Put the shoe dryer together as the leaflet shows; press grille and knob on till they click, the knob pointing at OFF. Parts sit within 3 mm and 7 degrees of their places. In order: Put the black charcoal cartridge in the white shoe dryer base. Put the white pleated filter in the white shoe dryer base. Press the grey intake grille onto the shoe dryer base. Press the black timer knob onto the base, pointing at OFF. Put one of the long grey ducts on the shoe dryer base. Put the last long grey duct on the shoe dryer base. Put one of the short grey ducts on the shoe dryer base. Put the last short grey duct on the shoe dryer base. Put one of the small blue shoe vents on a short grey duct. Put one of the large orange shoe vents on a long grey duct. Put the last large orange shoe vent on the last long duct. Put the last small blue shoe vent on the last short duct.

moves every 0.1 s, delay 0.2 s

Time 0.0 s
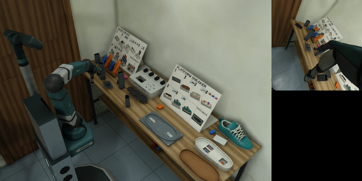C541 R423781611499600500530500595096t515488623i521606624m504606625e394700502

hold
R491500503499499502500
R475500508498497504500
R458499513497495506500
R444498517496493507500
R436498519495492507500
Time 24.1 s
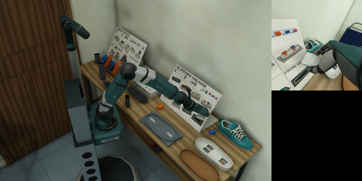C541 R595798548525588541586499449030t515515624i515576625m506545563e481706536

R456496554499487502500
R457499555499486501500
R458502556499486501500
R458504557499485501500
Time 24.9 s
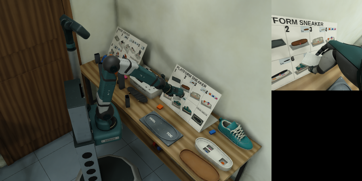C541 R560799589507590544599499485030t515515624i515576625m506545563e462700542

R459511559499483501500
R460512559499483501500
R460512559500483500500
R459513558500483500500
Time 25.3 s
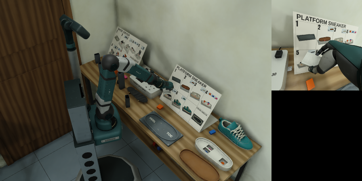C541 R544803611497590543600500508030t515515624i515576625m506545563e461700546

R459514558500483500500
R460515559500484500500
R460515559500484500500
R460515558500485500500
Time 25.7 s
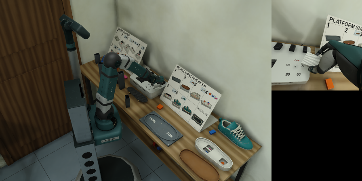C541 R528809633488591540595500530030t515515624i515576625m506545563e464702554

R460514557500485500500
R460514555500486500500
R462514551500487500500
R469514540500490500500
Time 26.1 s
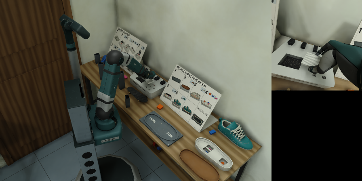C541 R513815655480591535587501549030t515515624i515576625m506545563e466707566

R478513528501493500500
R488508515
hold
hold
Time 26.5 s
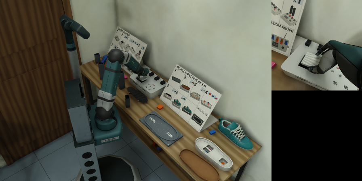C541 R504820667477592533582500557030t515515624i515576625m506545563e466711575

hold
R499500500
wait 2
R499500499
hold
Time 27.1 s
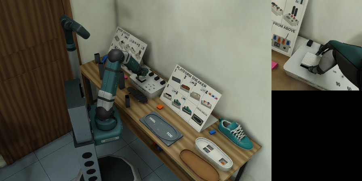C541 R503820667477591533582500557030t515515624i515576625m506545563e466711575

hold
hold
R500501500500499500500
R499503501
R499507501500499500500
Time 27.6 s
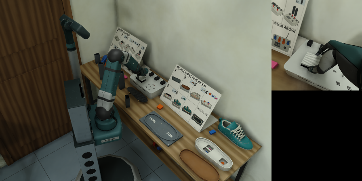C541 R503820667477591533582500558030t515515624i515576625m506545563e466711575

R500509500
R500506499
R500502499500500500500
hold
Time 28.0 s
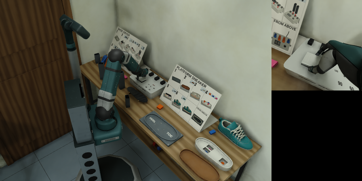C541 R503823667477592533581500558030t515515624i515576625m506545563e466712576

hold
Rt500513498i501487498
R500500500t500504500i501496500
Rt500499500i500501500
Rt500497500i500503500
Rt500495500i500505500
Rt500487500i500514500m500499505
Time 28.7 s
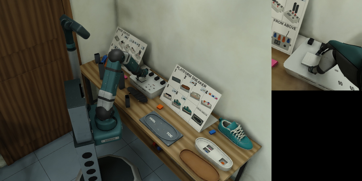C541 R503823667477592533581500558034t515513624i515579625m506545563e466712576

Rt500486500i500512500m500498507
Rm500499509
Rt501499500i501501500
Rt500503500m500501504
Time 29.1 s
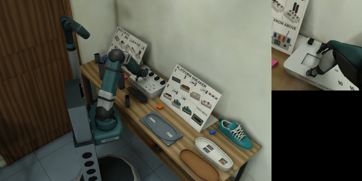C541 R503823667477592533581500558053t514499624i515591626m506543570e466712576

Rt500504500
hold
Rm500500501
R500498500t500505500i499495500
R500490498t500511500i499489500
R501480493499499499500t501511500i500489500
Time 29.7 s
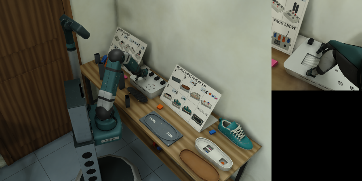C541 R503823667477592533581500558049t515503624i516591626m506543574e466712576

R503474478496499498500t501505500i501497500
R505474462493498497500t501520497i502481497m500500498
R506477450492498497500t500503500i500495500m500500499
R507480444491499497500t501520496i502480496m500500498
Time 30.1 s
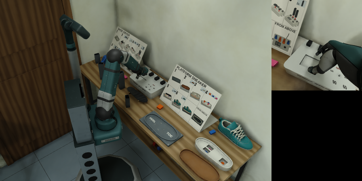C541 R504815661478593529581500559033t516514624i516580626m506543574e463706567

R507482441491500497500t499492501i499508501m500500501
R508483440491500498500i499510501
R508484440491501498500
R509485440491502499500t500495500
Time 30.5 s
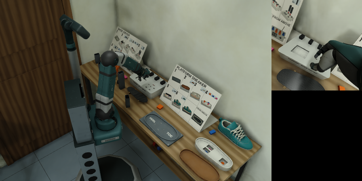C541 R506807638482597519580503560019t515523624i516571625m506543573e455700549

R509486439491503499500
R510487439492504499500
R510490441493506500500
R509494445493506501500
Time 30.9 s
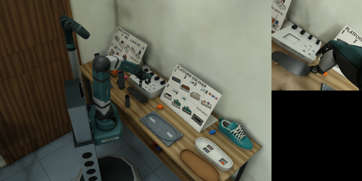C541 R509800614485598509582508556031t515515624i515578626m506543574e445699534

R508502457494505501500
R506508470496504500500
R505507484
R503503492
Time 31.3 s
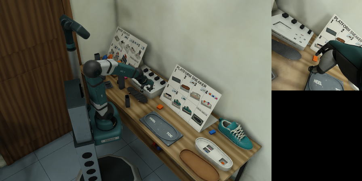C541 R512799595484599503586512549031t515515624i515578626m506543574e438699529

R502500497
hold
hold
hold
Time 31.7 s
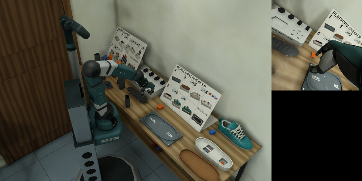C541 R513801592485599502587513548031t515515624i515578626m506543574e437699529

R501500500
hold
R501500500
hold
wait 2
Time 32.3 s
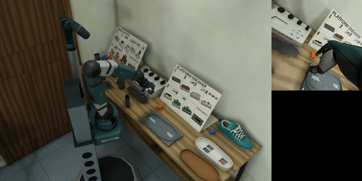C541 R513801592485599501587513548031t515515624i515578626m506543574e438699529

B500500495
B500500485
B500500473
R501500499 B500500462
B500500452
B500500442
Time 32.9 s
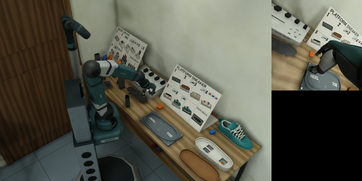C541 R516801588485599502589513543031t515515624i515578626m506543574e437699529

B500500434
R500500499 B500500428
B499500423
B499500420
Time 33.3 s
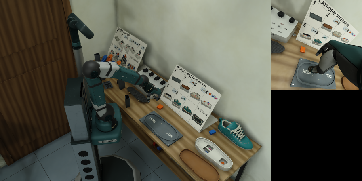C541 R525801572485599505595513527031t515515624i515578626m506543574e437699528

B499500417
B499500416
B499500418
B499500420
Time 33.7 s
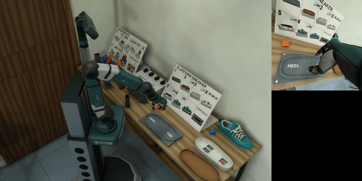C541 R532801549487599508599513505031t515515624i515578626m506543574e436699527

B499500425
B499500431
B499500438
B499500447
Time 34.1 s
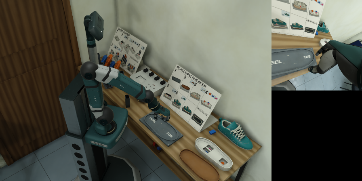C541 R533801527489599511598513482031t515515624i515578626m506543574e435699526

R500500500 B499500457
B500500467
B500499478
R500500500 B499499490
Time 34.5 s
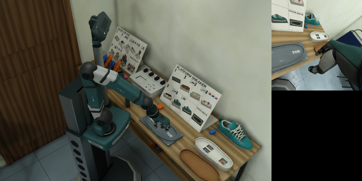C541 R532801512491599512594513468031t515515624i515578626m506543574e434699525

R500500501 B495499498
B488499500
B477500499
R499499500 B466500495
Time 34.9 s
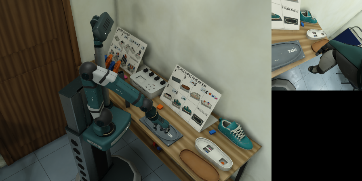C541 R530801511491599512593513466031t515515624i515578626m506543574e432699526

B457500493
B449500493
B442501492
B436501492
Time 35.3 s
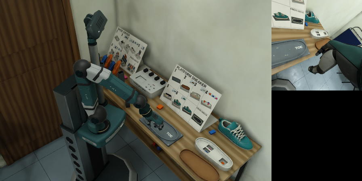C541 R518801519491599512594513467031t515515624i515578626m506543574e418699535

B431501494
B429501495
B429502495
B430502496
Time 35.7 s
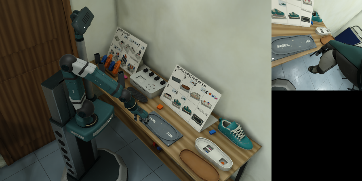C541 R495801533491599512593513466031t515515624i515578626m506543574e395699550

B432502498
B436501500
B442501501
B449501501
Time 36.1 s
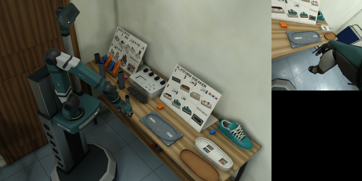C541 R471801547491599512593513465031t515515624i515578626m506543574e371699565

B457501501
B467501501
B478501502
B488501502
